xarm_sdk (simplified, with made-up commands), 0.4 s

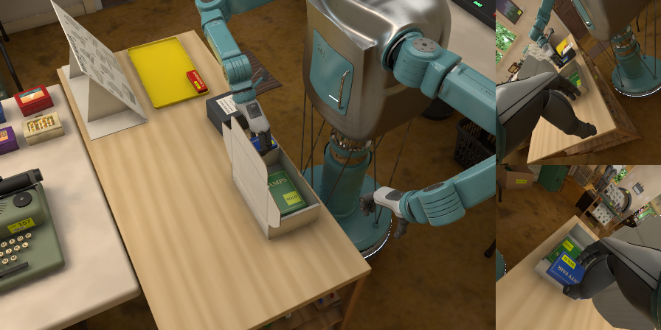R 397 53 876, 0 0 -100, 2 100 0, 51, tips 15 13 124, 21 79 125, 4 79 125. L 293 470 958, 0 0 -100, -18 98 0, 70, tips 15 -4 125, 22 -89 125, 4 -89 125. Base. Camera 854 893 1899, -29 -58 -76, -89 45 -1
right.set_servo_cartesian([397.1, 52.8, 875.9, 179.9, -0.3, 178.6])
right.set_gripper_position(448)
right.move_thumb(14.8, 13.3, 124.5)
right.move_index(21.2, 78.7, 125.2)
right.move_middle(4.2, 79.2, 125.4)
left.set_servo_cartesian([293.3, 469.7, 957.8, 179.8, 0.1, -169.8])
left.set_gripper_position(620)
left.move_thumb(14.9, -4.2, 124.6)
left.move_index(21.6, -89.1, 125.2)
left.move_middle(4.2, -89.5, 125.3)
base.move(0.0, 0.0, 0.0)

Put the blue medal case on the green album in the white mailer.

right.set_servo_cartesian([404.0, 150.7, 871.2, 179.6, 0.0, 178.5])
right.set_gripper_position(318)
right.move_thumb(16.0, 34.5, 121.4)
right.move_index(20.2, 65.2, 123.2)
right.move_middle(4.4, 71.8, 123.3)
left.set_gripper_position(619)
left.move_thumb(14.8, -4.5, 124.6)
left.move_index(20.8, -89.0, 125.2)
left.move_middle(4.1, -89.2, 125.4)
base.move(0.0, 0.1, 0.0)
